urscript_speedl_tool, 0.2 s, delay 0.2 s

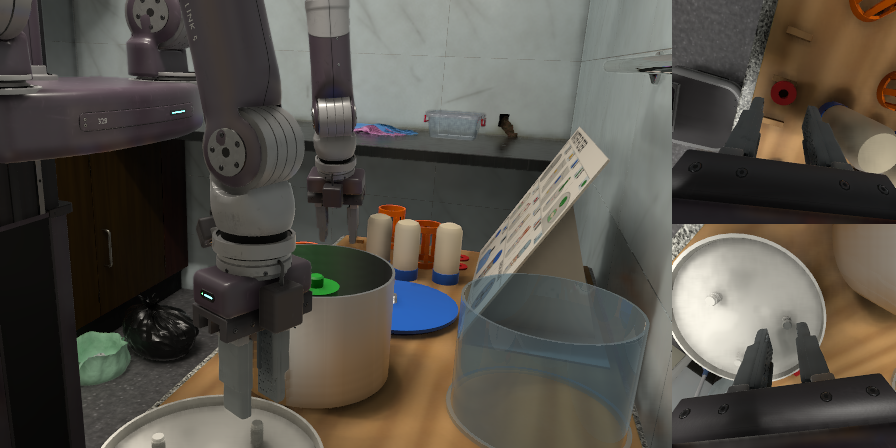R -62 293 472, 1 100 0, 69 0 73, 28. L 17 302 1022, 7 97 25, 98 -3 -18, 43. Base. Camera 375, 1 27 96, 100 -4 0

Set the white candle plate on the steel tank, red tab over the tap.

speedl(in_tool([0.000, 0.000, 0.000, 0.00, 0.00, 0.00]), a=5) # right
rq_move(178) # right
speedl(in_tool([-0.002, 0.000, 0.004, 0.00, 0.00, 0.00]), a=5) # left
rq_move(137) # left
set_base([0.000, 0.000, 0.00])
